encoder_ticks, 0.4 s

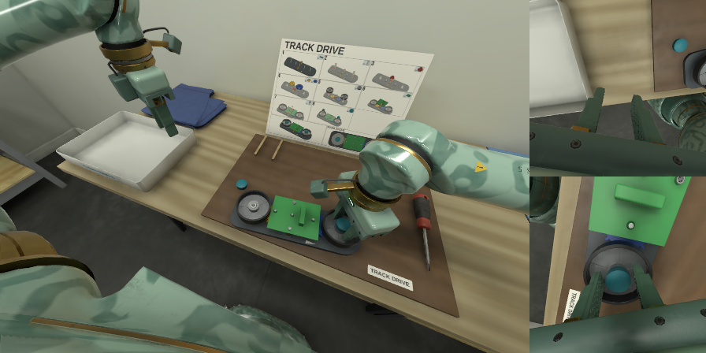R joints 97 28 -87 123 -131 114 115, 387 -73 58, 0 0 -100, 85 53 0, 39. L joints 130 74 -98 119 153 -130 71, 408 351 191, 0 0 -100, -39 -92 0, 35. Torso joints 247. Base. Camera 177 28 425, 59 23 -78, 36 -93 0
3150,2369,1062,3448,562,3341,3362,39,3532,2889,933,3402,3793,572,2852,35,247,0,0,2048

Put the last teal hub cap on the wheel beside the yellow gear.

3221,2395,1113,3455,633,3395,3321,39,3469,2837,929,3443,3691,687,2921,44,247,0,0,2048
